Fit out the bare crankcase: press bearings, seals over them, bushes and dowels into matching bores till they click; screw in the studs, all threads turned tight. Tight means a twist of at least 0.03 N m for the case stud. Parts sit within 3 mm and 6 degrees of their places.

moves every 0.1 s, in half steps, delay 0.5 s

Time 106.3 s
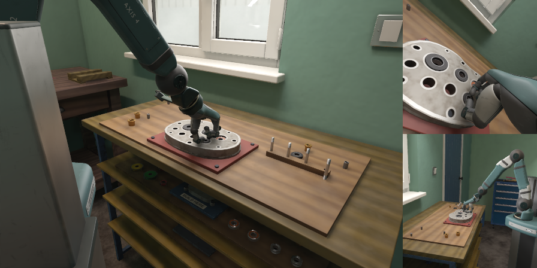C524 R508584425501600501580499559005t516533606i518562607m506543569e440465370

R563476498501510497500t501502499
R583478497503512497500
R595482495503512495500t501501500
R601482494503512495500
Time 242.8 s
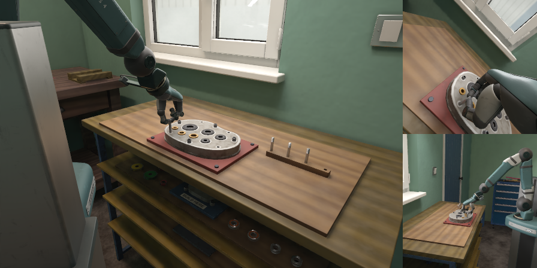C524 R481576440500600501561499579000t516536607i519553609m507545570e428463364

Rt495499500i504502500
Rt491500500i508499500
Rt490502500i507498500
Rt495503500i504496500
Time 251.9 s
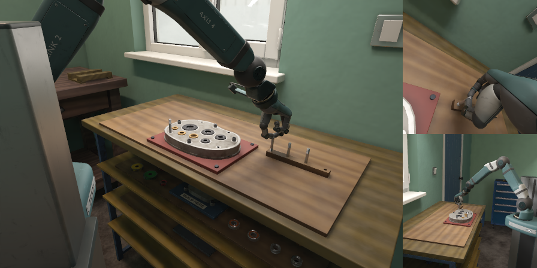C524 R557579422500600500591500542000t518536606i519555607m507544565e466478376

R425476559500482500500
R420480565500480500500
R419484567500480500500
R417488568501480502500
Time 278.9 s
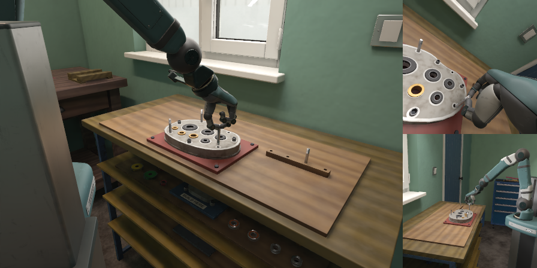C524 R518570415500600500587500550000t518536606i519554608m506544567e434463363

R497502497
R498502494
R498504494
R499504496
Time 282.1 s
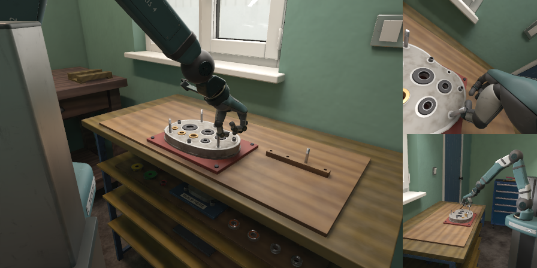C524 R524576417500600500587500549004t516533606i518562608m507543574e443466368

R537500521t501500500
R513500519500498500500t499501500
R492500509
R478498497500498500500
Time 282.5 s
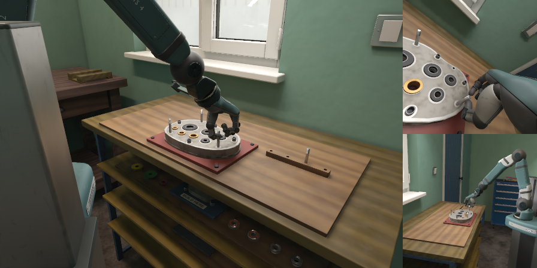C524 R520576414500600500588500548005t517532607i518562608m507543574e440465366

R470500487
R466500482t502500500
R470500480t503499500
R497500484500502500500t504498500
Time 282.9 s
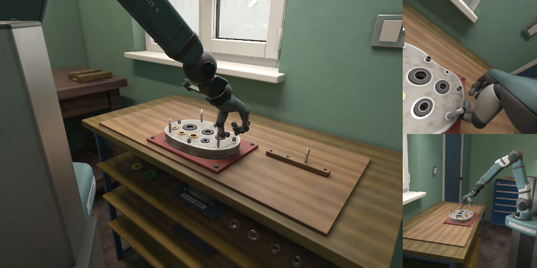C524 R526576418500600500588500548006t518531607i518562608m507543574e444466368

R525500492500504500500t505498500
R540500508t504499500
R537500521500500500500
R515500518500498500500t499500500
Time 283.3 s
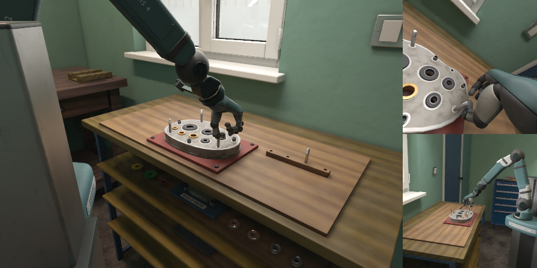C524 R521576416500600500587500549003t515534606i518562608m507543574e441465366

R492500509499496498500
R478500497t499501500
R470500487500500500500
R468500479
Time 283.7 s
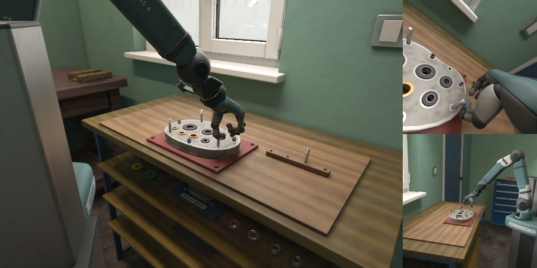C524 R524576415500600500588500547005t519532606i518562608m507543574e442465367

R472500478500502500500t504498501
R497500484500504500500
R525500492500504500500t505497501
R540500508
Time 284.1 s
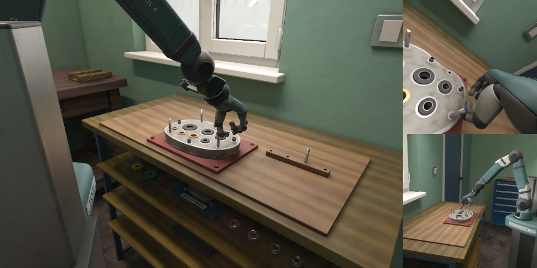C524 R524576418500600500587500549004t515533606i518562608m507543574e443466368

R537500521
R513500519500498500500t499501500
R490500508500496500500
R477500495
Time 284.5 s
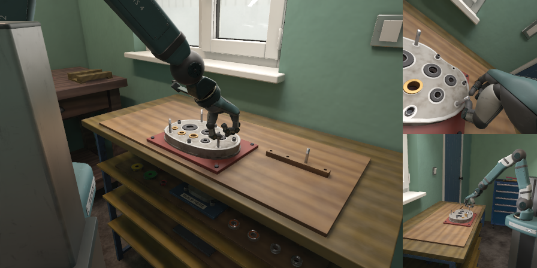C524 R520576414500600500588500548005t516532607i518562608m507543574e440465366

R470500487t501500500
R468500481
R472500480t503499500
R497498484500504500500t504498500
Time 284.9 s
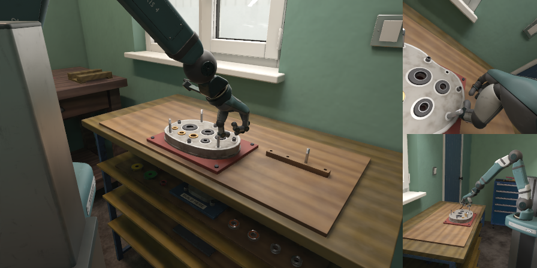C524 R526576418500600500588500548006t518531607i518562608m507543574e444466368

R525500492t505498500
R540500508
R537502521t501500500
R513500519500498500500t499500500
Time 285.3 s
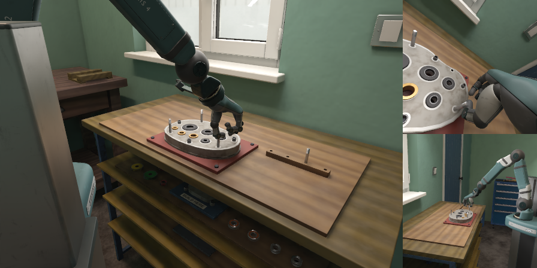C524 R521576416500600500587500549003t515534606i518562608m507543574e441465366

R491498509
R477498495499498498500t499500500
R470500487
R466500482t502499501
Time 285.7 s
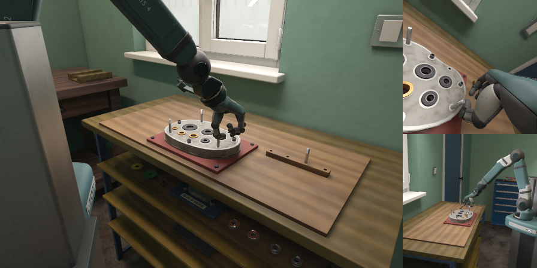C524 R525576415500600500588500547005t519532606i518562608m507543574e443465367

R470500480500502500500
R497500484500504500500t504498501
R525500492500506500500t505497501
R540500508500502500500
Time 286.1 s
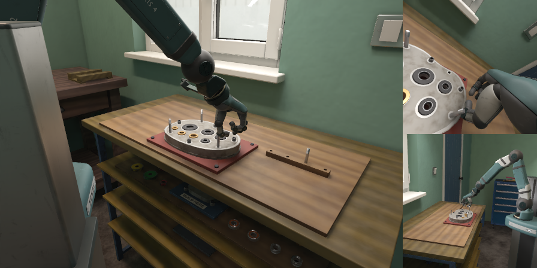C524 R524576417500600500587500549004t516533606i518562608m507543574e443466368

R538500519t501500500
R515500518500498500500t499501500
R492500509500496500500
R478500497
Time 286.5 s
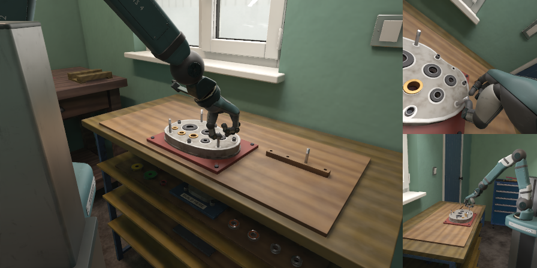C524 R520576414500600500588500548004t516533607i518562608m507543574e440464366

R470500487
R466500482t501498500
R466500480
R473498490t503496501
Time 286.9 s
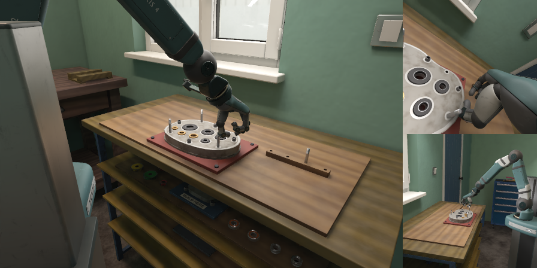C524 R527576417500600500588500548006t519532607i518562608m507543574e444466368

R481498500500498500500
R492498503t503497501
Rt500499500
Rt499501500
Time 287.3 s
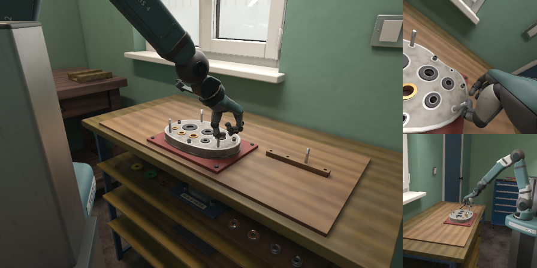C524 R522576416500600500587500549002t516535606i518562608m507543574e441465366

hold
Rt499505500i500495500
Rt500505500
Ri501495500
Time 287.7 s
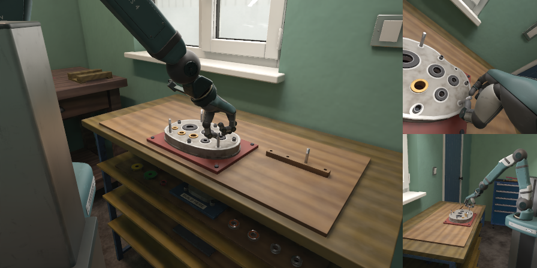C524 R517576415500600500587500550006t518531607i518562608m507543574e438464365

Rt500498500i501495500
Ri501495500
Ri500495499
Rt500502498i500498498m500500499
Rt501506497i501496497m500500497
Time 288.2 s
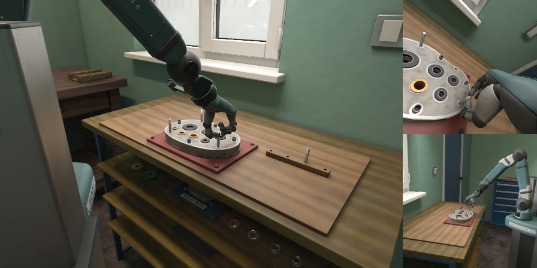C524 R517576415500600500587500550001t517534607i518558608m507543574e438464365

Rt501509496i501494496
Rt501507497i501494496m500500497
Rt501508497i502492496m500500497
Rm500500497
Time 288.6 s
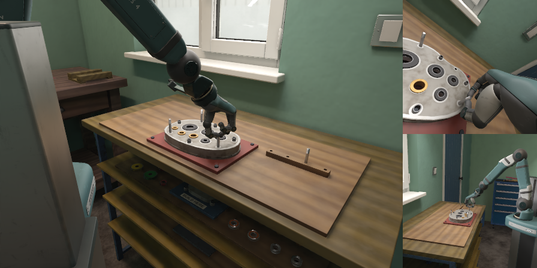C524 R518576415500600500587500550001t517533607i519554608m507543574e438464365

Rm500500497
Ri499492495m500500497
hold
Rm500500497
R500500500
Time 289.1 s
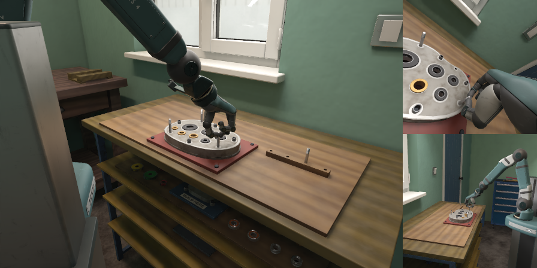C524 R518576415500600500587500550000t518535606i519554608m507543570e438464365

hold
Rm500501498
hold
hold
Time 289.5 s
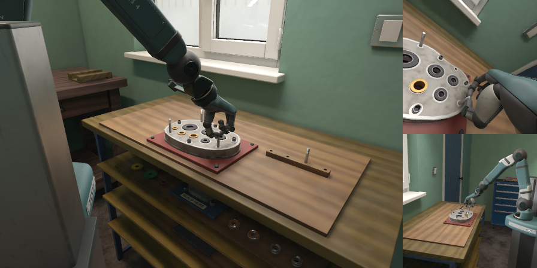C524 R518576415500600500587500550000t517536606i521553608m507543567e438464365

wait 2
Rt501505498i500496498m500500501
Rt500498500i501504500m500500502
Rt499498500m500500503
Rt497498500i504503500m500500503
Rt495500500i505500500m500500503
Rt494501500i506498500
Rt495502500i503497500m500500502
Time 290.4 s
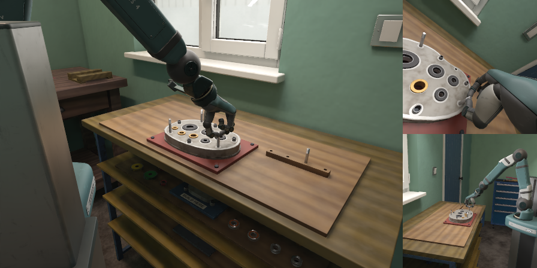C524 R517576415500600500587500550000t516536606i520554608m507544564e438464365

Rt500504499i500495499
Rt504508498i495491497
Rt507511496i494489495m500500501
Rt507507498i495492496
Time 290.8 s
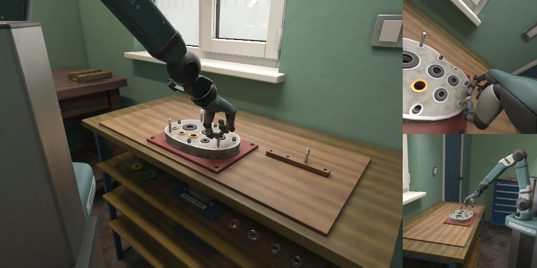C524 R517576415500600500587500550001t513534606i524556608m507544567e438464365

Rt508507497
Rm500500501
Rt507508496i495492494
Rt508508495
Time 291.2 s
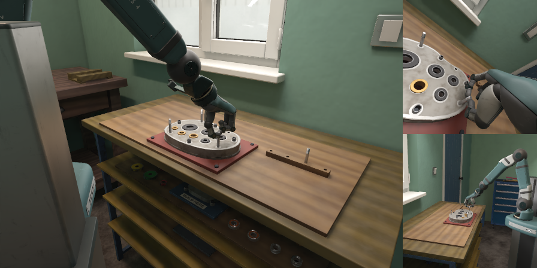C524 R518576415500600500587500550000t511537606i525552608m507544569e438464365

Rt508509495i496493494
hold
Rt508510494
Ri501492495
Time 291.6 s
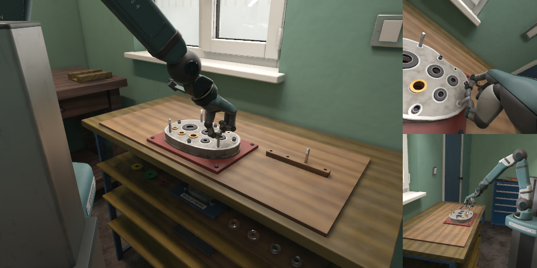C524 R518576415500600500587500550000t512537607i525551608m507544570e438464365

Rt505498500i500502500
Rt506498499i500505500
Rt504497499i499505500
Rt500499499i501504500
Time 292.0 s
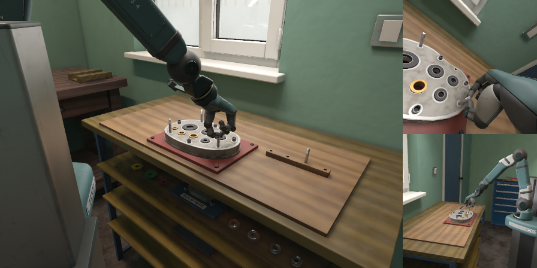C524 R518576415500600500587500550000t513536607i519553608m507544570e438464365

Rt495500500i505501500
Rt492501500i508498500
Rt492502500i507497500
Rt496503500i502495499
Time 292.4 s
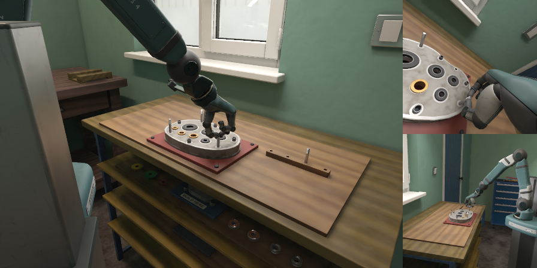C524 R517576415500600500587500550001t518534606i519556608m507544570e438464365

Rt502507498i497492497
Rt506510497i494489495
Rt508508498
Rt507507497
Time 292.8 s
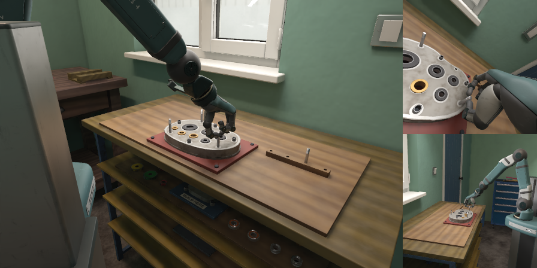C524 R517576415500600500587500550002t513534606i525557608m507544570e438464365

hold
Rt508508496
hold
Rt508508495
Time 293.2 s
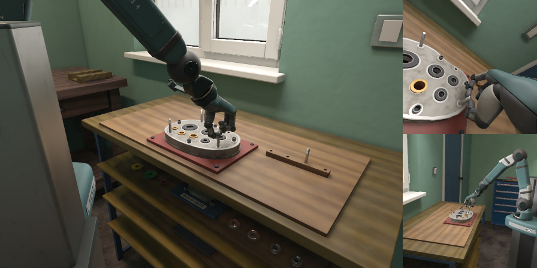C524 R518576415500600500587500550000t511537606i525551608m507544570e438464365

hold
Rt509509495
hold
Rt507498500i494502500
Rt507497500i494505500
Rt507496499i495506499
Rt502498499
Rt497499499i503502500
Rt492501500i506499500
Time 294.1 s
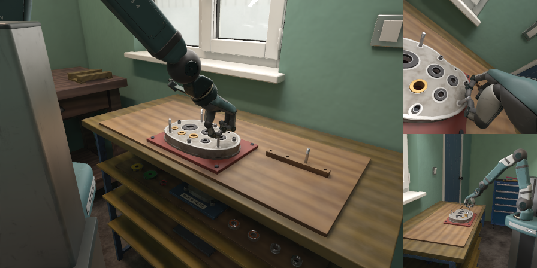C524 R518576415500600500587500550000t512537606i525552608m507544570e438464365

Rt491502500i508497500
Rt494503500i505496500
Rt500505499i500494499
Rt505509498i495490497
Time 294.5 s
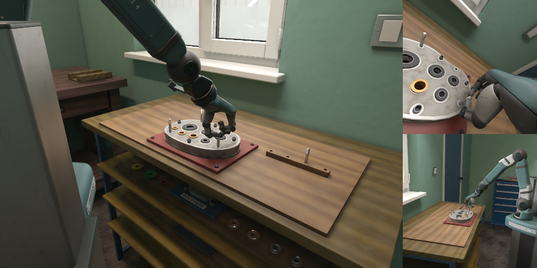C524 R517576415500600500587500550003t519533606i519558607m507544570e438464365

Rt507511497i494489495
Rt507507498i495492496
hold
Rt508507496
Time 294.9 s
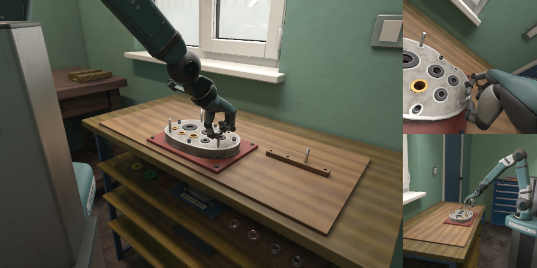C524 R518576415500600500587500550000t510535606i527555608m507544570e438464365

Ri495492494
Rt508508495
hold
Rt509509495
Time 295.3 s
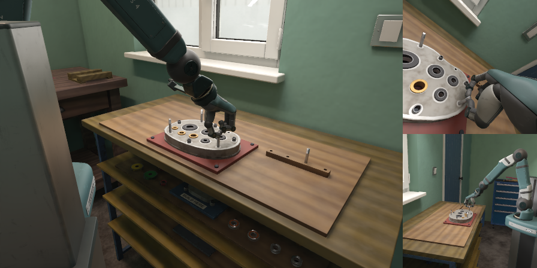C524 R518576415500600500587500550000t512538607i525551608m507544570e438464365

Ri497492494
hold
Rt507506496i497495496
Rt507501498i500500498
Rt507496499i499506499
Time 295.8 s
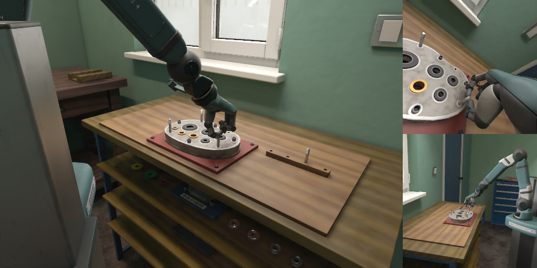C524 R518576415500600500587500550000t512537606i524552609m507544570e438464365

Ri499506500
Rt503498500i500504500
Rt499499500i501502500
Rt497500500i502500500
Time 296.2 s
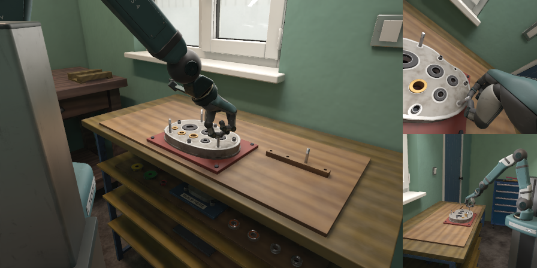C524 R518576415500600500587500550000t512537606i519552608m507544570e438464365

Rt501500500i499500500
Rt501500500i499501500m500500502
Rt501500501i499502500m500499504
Rt499500501i499503500
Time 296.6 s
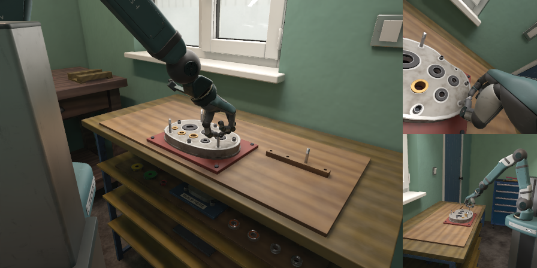C524 R517576415500600500587500550003t519533605i518558608m507544570e438464365

Rt499498501i499504500m499500502
hold
Rt500498500
hold
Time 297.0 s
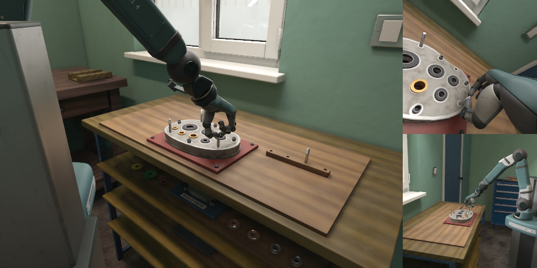C524 R517576415500600500587500550003t518533606i519558608m507544570e438464365

R500498500
R500494500
R500488500
R500482500
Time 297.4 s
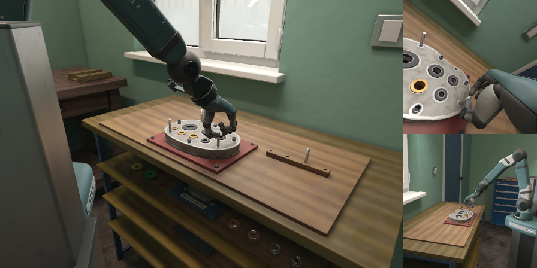C524 R518576415500600500587500550007t518531607i518563608m506544574e438464365

R508476497
R526476496500504500500
R552482491500508500500
R579490484500512500500
R599496480500514500500
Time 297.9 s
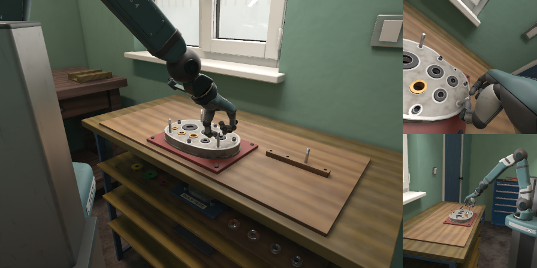C524 R518575415500600500587500550008t518531607i518563608m506544574e437464364

R606500477500514500500
R608504476500514500500
R610506476500512500500
R608510476499512498500
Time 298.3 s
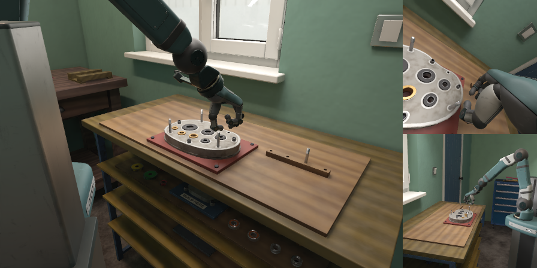C524 R523570414500600500588500547008t518531607i518563608m506544574e438464364

R604514478501510497500
R594516479499508498500
R578516482499506498500
R559516487501506497500
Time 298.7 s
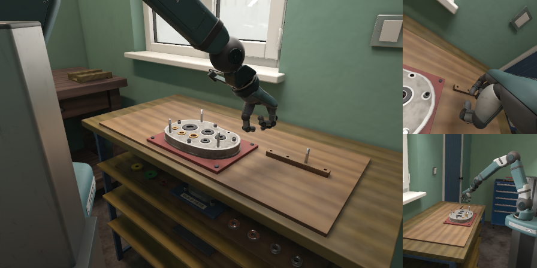C524 R545570410499600500593501537008t518531607i518563608m506544574e452469368

R535516490
R517514494
hold
hold
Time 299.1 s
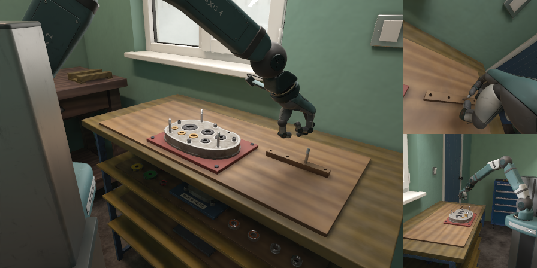C524 R568572406499600500595501530008t518531607i518563608m506544574e468477370

hold
hold
R499508503
R497516505
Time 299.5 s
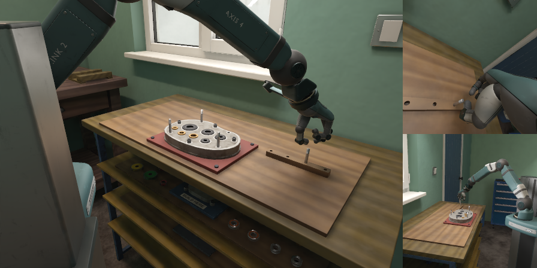C524 R577576404500600500596500528008t518531607i518563608m506544574e475482371

R497520505
R499520503
R501520502
R501518502
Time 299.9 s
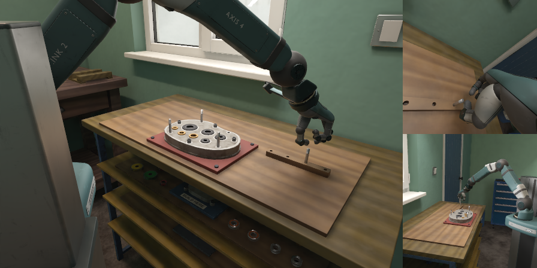C524 R577576404500600500596500528008t518531607i518563608m506544574e475482371

R500512500
R500506500
R500502500
hold
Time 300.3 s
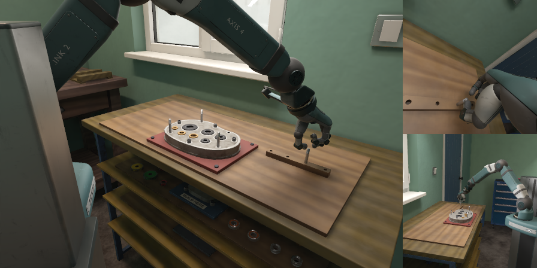C524 R576580405500600500596500528008t518531607i518563608m506544574e476484372

hold
hold
Rt500505500i501495500
hold
